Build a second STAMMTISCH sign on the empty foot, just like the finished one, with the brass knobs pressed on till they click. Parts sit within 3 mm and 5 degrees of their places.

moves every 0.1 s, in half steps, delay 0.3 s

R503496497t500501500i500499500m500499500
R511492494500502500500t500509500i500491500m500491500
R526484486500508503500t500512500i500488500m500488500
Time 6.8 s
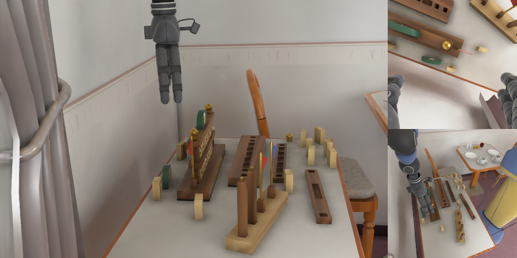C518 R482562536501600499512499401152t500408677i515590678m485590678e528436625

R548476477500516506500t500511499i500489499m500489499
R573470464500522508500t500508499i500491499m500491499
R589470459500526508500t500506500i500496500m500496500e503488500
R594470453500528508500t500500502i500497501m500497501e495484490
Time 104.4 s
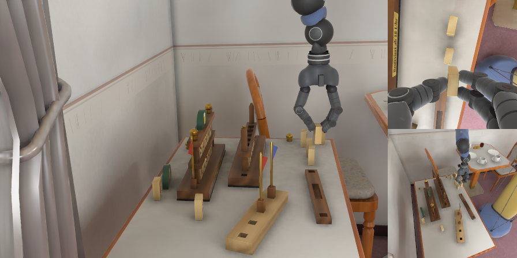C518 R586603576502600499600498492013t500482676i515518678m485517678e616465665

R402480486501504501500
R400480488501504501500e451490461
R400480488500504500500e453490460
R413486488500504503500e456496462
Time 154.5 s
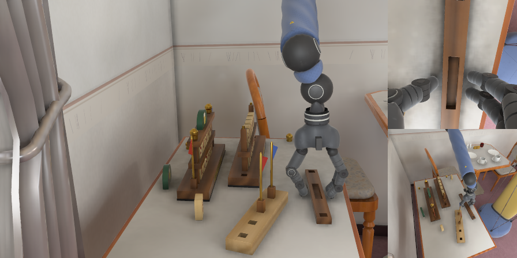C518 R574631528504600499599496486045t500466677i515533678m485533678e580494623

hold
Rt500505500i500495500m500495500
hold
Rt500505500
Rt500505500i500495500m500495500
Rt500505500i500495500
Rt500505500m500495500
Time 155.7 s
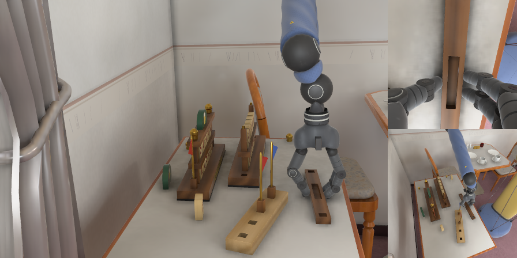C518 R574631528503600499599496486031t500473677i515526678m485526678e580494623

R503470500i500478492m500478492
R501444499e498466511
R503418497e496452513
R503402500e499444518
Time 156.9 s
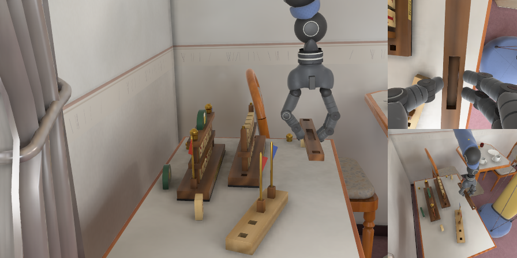C518 R570593537503600499599497486028t500475676i515525678m485525678e583471635

R459482592
R459486592
R459488592501502501500
R459488592501504501500e550490540
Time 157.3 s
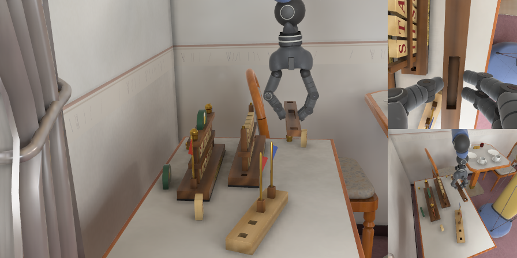C518 R562586554504600499599496484028t500475676i515525678m485525678e595464648

R460488591e541486532
R464492584501502501500
R471500571
R477508549
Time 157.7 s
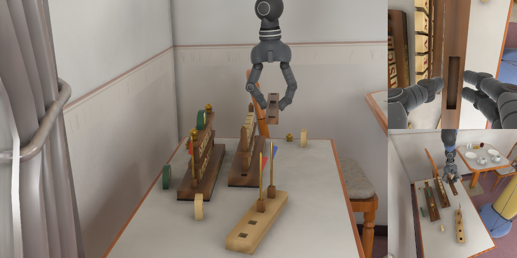C518 R551584578504600499598496482028t500475676i515525678m485525678e607462658

R488518525
R497516506
hold
R504498498
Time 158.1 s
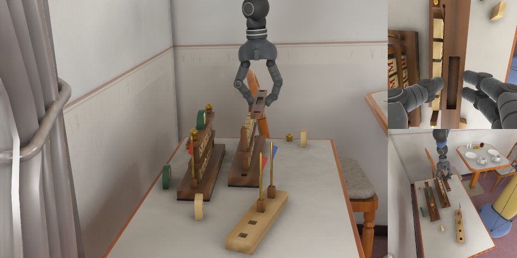C518 R545586592504600499598496481028t500475676i515525678m485525678e613462663

hold
hold
hold
hold
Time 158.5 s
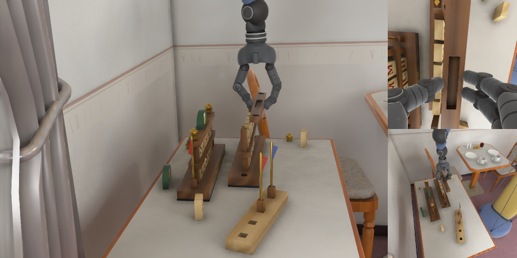C518 R545588592503600499598496481028t500475676i515525678m485525678e613463663

R501496496
R503496494
hold
hold
hold
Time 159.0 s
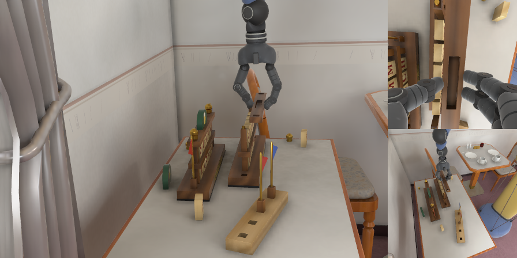C518 R545588592503600499598497481028t500475676i515525678m485525678e613463663

R486498501500502500500e487496491
R470500503e477492484
R463506505500500497500e472500480
R466510504500500497500
R479510502
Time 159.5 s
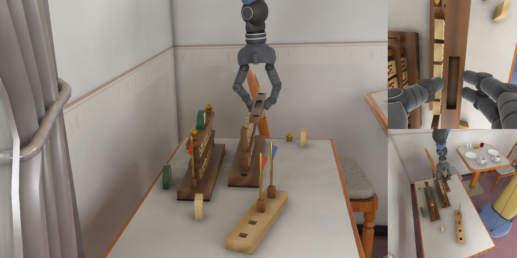C518 R545588592503600499598497481028t500475676i515525678m485525678e612462662

R493510502
R501510499
R504510498
R504512498
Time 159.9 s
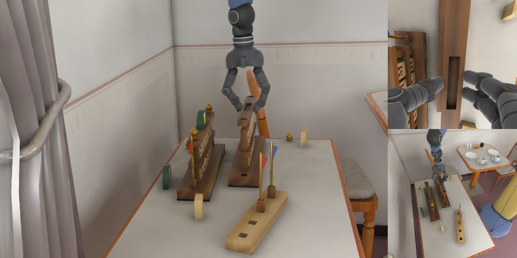C518 R536591593506600499598494480028t500475676i515525678m485525678e607462658

R503512497
R501510496
R501508499
R503504500
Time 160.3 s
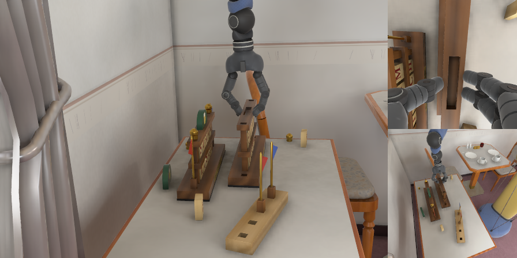C518 R536594593505600499598495480028t500475676i515525678m485525678e607464658

hold
R503496497
hold
R503496497
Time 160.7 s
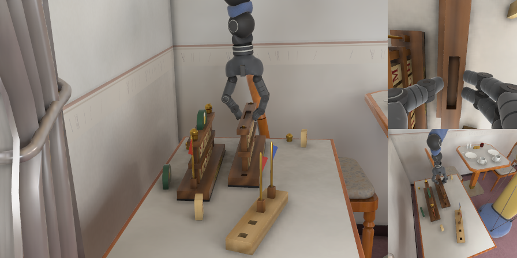C518 R536597593505600499598495481028t500475676i515525678m485525678e606465657

R506498497500500503500
R507500498
R507502498500500503500
R504502498
hold
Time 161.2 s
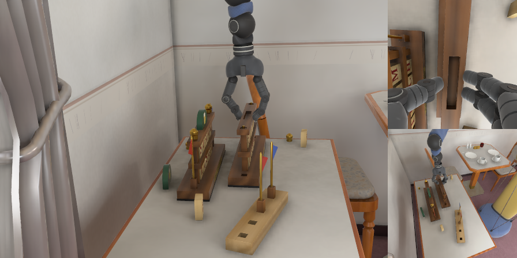C518 R536597593504600499598496480028t500475676i515525678m485525678e607465658

R501500499
hold
R501496499t500526490m500477492
hold
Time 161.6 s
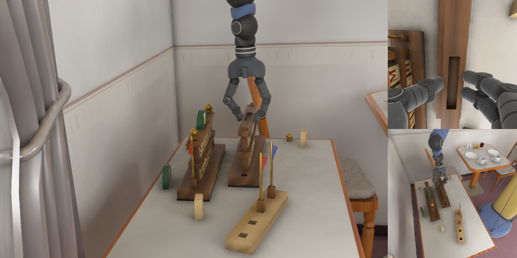C518 R537598593503600499598497480028t500475676i515525678m485525678e607466658

hold
hold
hold
hold
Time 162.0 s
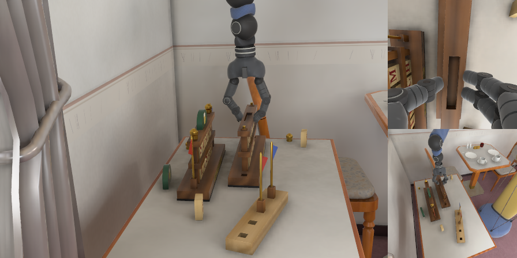C518 R537598593503600499598497480028t500475676i515525678m485525678e607466658

Rt500524490i500480493m500480493
Rt500511496i500491497m500491497
Rt500499500i500501500m500501500
Rt500498500i500502500m500502500
Rt500497500i500503500m500503500
Rt500497500i500503500m500503500
hold
Rt500498500
Rt500498500i500501500m500501500
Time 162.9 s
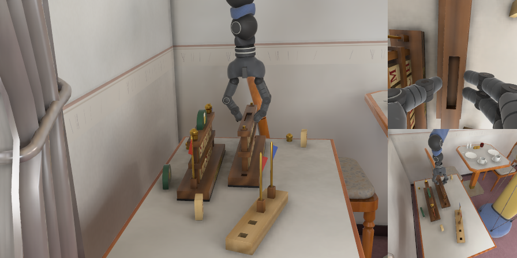C518 R537598593503600499598497480034t500472676i515528678m485528678e607466658

R503484497
R504464496
R502448480500486500500
R501438457501468499500
R501450431501448499500
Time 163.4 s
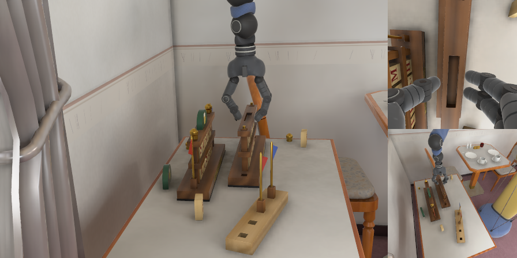C518 R537596593503600499598497480039t500468676i515530678m485530678e608465658

R500474414501434499500e449488458
R500490411501428499500e438490449
R499492415501428499500
R502494421500428497500
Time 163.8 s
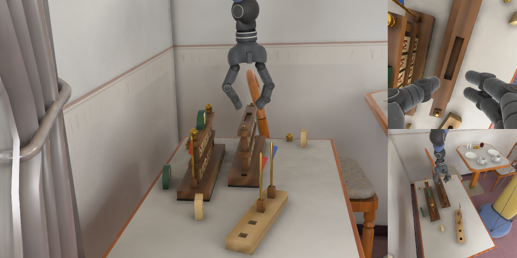C518 R537586585503600500600497503039t500468676i515530678m485530678e604461656

R504496425500428497500
R504496428501428499500
R502494429500428500500e457490452
R501496431500428500500e458488454
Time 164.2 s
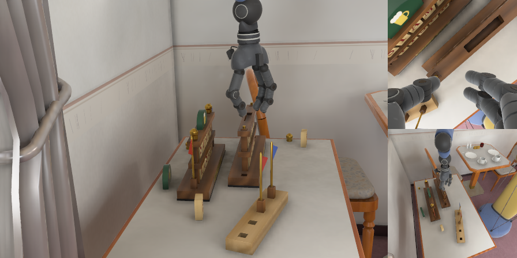C518 R537585564504600503579495561039t500468676i515530678m485530678e592459645

R501496431500428500500
R503498432501428499500
R500494432500428500500
R501494431500428500500e467490451
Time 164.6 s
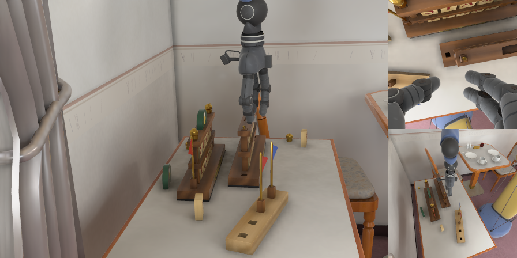C518 R536584551502600505542495591039t500468676i515530678m485530678e582457634

R502494429501428501500e465488444
R502494426501426501500e466492442
R502496423500426500500e469494445
R502496418500428500500e469492442
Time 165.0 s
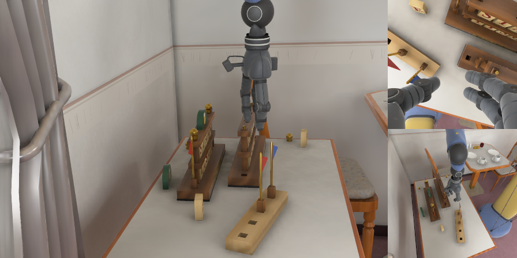C518 R536584535499600506481494598039t500468676i515530678m485530678e574455622

R502494412501430501500
R502502412501436501500
R502508421500446500500
R502516445500464500500
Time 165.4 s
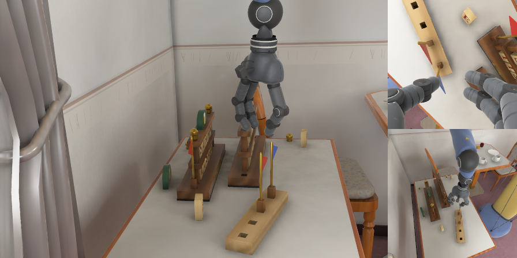C518 R536584517496600505432493573039t500468676i515530678m485530678e566452609

R502520474499482501500
R502516491
hold
R503498497500500500500
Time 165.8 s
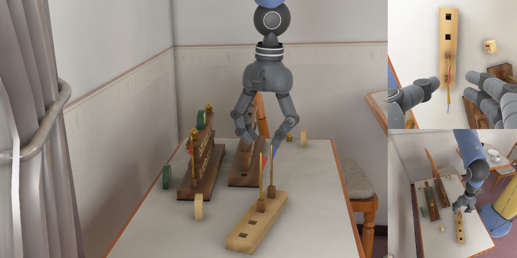C518 R536587503494600504411493545039t500468676i515530678m485530678e560453595

hold
Rt500501500i500499500m500499500
R504506498t500510500i500490500m500490500
R506518500499498499500t500504499i500497499m500497499
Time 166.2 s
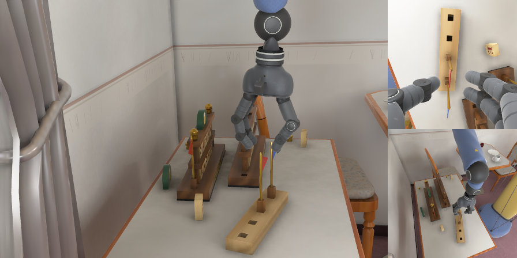C518 R536589502494600503411493544039t500468676i515530678m485530678e560454594

R506532500t500501500i500499500m500499500
R504538498t500504500i500496500m500496500
R506536497t500503501i500496501m500496501
R503524497500500500500t500504500
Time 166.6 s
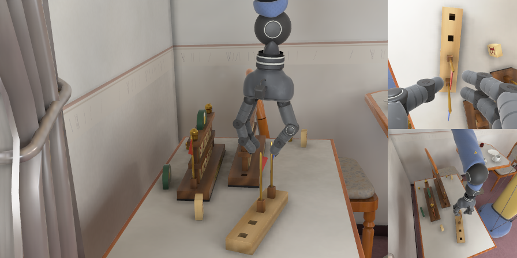C518 R536592503494600503410494543029t500474676i515525677m485525677e560456594

R501512499t500502500
Rt500512496i500491497m500491497
Rt500501500i500498500m500498500
Rt500510496i500491497m500491497
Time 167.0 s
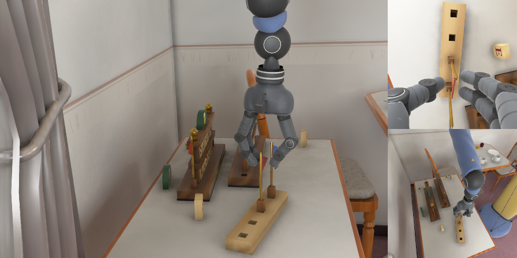C518 R536599502495600503410494543023t500477677i515522678m485522678e559461593

Rt500498501i500501500m500501500
Rt500497502i500501501m500501501
Rt500499503i500499502m500499502
Ri500498501m500498501
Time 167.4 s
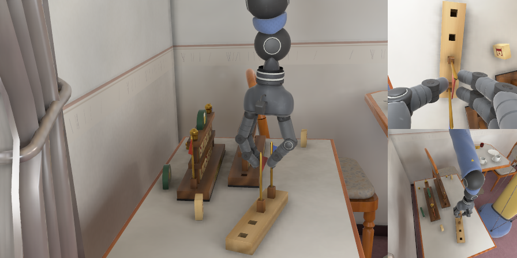C518 R537599502495600502410494543012t500482675i515517677m485517677e559461593

Rt500504500i500496500m500495500
Rt500505500i500495500m500495500
Rt500505500i500495500m500495500
Rt500505500i500495500m500495500
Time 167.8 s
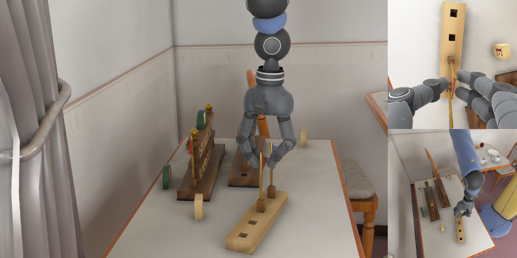C518 R537599502495600502410494543009t500483677i515515678m485515678e559461593

Rt500505500i500495500m500495500
R504486498t500505497i500496498m500496498
R504470498t500512494i500491496m500491496e500478503
R501452499t500518490i500486493m500486493
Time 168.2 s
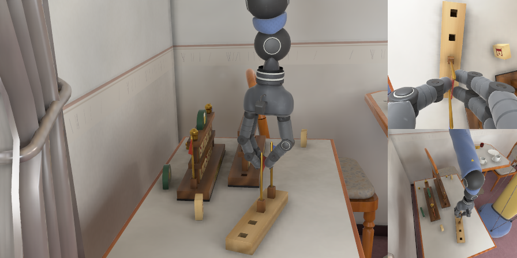C518 R537599502495600502410494543000t500488677i515511678m485510678e559461593

R501438501500502500500i500487494
R501438511500522500500t500518491i500487494m500486494
R498448520501546499500
R496462529501560499500
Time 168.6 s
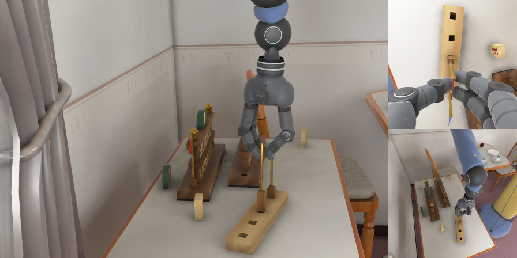C518 R537592503494600502410494544000t500490676i515509677m485509678e560457593

R493474534500566500500
R495484536500568500500
R496490537503570500500e510508525
R496496534501570501500e506486511
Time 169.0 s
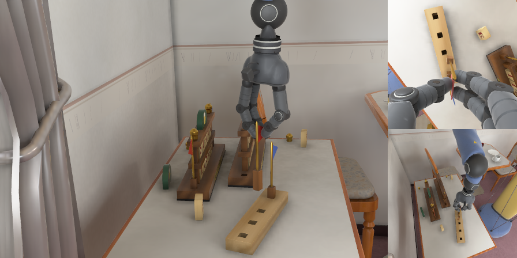C518 R536583507496600504427494568000t500490676i515509677m485509678e562452599

R496498531501570501500e506478514
R496498531500570500500e509498519
R496502531500570500500e511516524
R497504533500570500500e512522525
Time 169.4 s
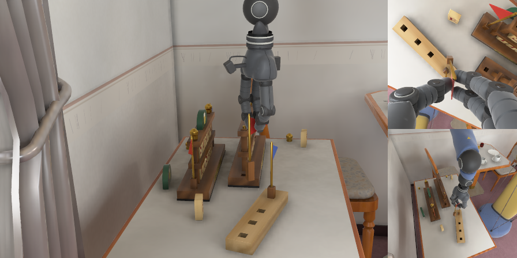C518 R534581516499600506477494597000t500490676i515509677m485509678e564451604

R496502531501570501500e513520528
R496502531501570501500e509496517
R497504530500570500500e509484517
R496500529500570500500
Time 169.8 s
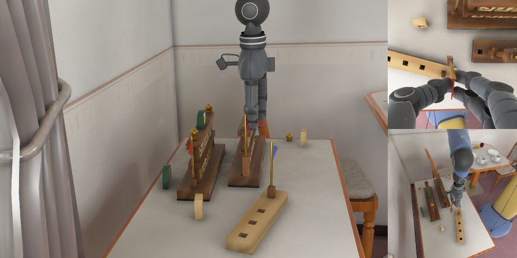C518 R533582523502600506530494595000t500490676i515509677m485509678e566452609

R497502533500570500500
R496506537500570500500
R495504536500570500500
R496504537500570500500
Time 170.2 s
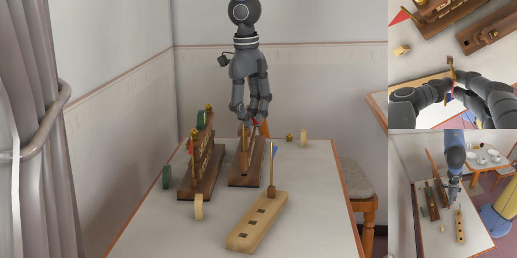C518 R532583530506600504574493566000t500490676i515509677m485509678e569451614

R495504538501568501500
R498512538500562500500
R497518533500554500500
R498520523500538500500e511512515
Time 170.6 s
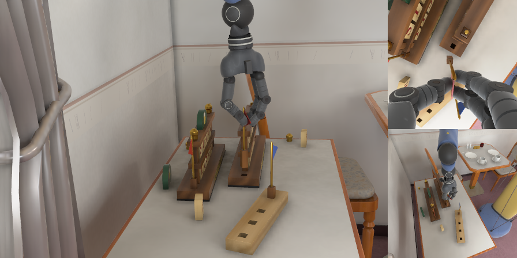C518 R530585538507600501596493526000t500490676i515509677m485509678e574457622

R501522511500522500500
R501512501501510501500
hold
R501496499
